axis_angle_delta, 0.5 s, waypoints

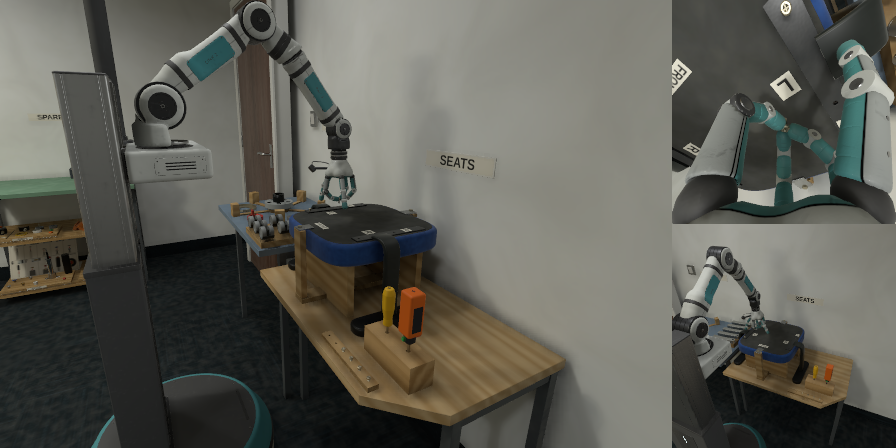R 614 12 296, 0 -4 -100, 100 0 0, 6, tips 0 -11 132, 89 -29 145, 7 10 132, -6 8 132, -98 -31 142. Base. Camera -3 -1123 608, 45 84 -30, 88 -47 1

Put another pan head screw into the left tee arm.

position: 3.8 6.4 -2.2; rotation: 0.99 0.03 -0.10 0.3; gripper: 0.0; thumb: 0.0 0.4 -0.3; index: 0.0 0.0 0.0; middle: -0.3 -0.3 -0.3; ring: 0.2 -0.3 -0.3; little: -0.2 -0.1 -0.2
base: 0.0 -0.1 0.0
